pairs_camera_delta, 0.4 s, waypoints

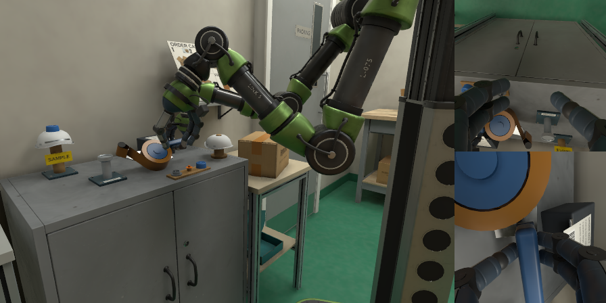R -213 -32 1064, -54 60 59, -52 -79 32, 15, tips 0 -19 145, 12 13 146, -12 14 146. L -125 -28 690, -17 83 53, -74 25 -63, 46, tips 0 32 146, 12 -31 147, -12 -31 147. Base. Camera 436, -1 -97 -25

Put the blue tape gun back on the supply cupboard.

R: position x=-3 y=+17 z=+7 rotation rx=-14.3 ry=+3.4 rz=-14.5 grip=-15 thumb thumb_x=+0 thumb_y=+29 thumb_z=-15 index index_x=+0 index_y=-25 index_z=-13 middle middle_x=+0 middle_y=-22 middle_z=-10 | L: position x=+0 y=+0 z=+0 grip=+1 thumb thumb_x=+0 thumb_y=+0 thumb_z=+0 index index_x=+0 index_y=+0 index_z=+0 middle middle_x=+0 middle_y=+0 middle_z=+0 | base forward=+0 left=+0 turn_left=+0.0
